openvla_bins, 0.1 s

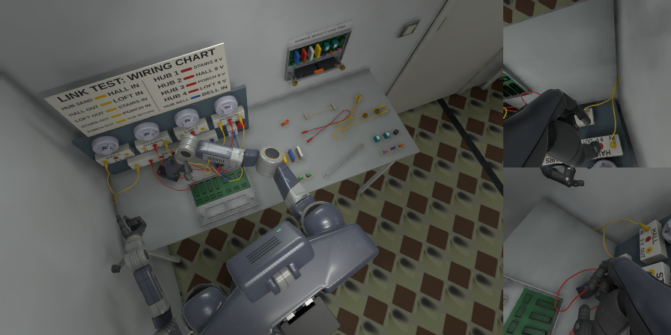R -294 30 1342, 20 32 93, -96 23 13, 13, tips 17 27 106, 18 67 107, 7 43 74, -10 40 66, -21 39 60. L -516 204 1259, -65 -70 29, -23 -18 -96, 16, tips 15 -25 125, 15 -69 125, 6 -44 74, -10 -40 66, -22 -39 60. Base. Camera 1474, -3 -36 -93

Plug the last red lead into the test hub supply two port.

129 129 125 128 128 128 33 128 129 128 128 128 128 128 128 128 128 128 128 128 128 128 128 127 125 128 128 128 43 128 128 128 128 128 128 128 128 128 128 128 128 128 128 128 128 128 128
